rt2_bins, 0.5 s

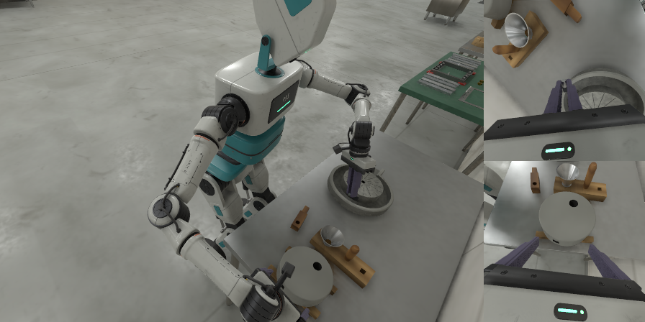R 450 -424 841, 14 56 -82, 97 -24 0, 128. L 490 48 873, 28 -17 -94, -71 62 -33, 13. Base. Camera 435 -739 1599, -36 62 -69, 82 57 8

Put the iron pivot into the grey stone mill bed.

0 128 128 128 128 128 128 0 135 167 146 73 166 143 254 128 128 128
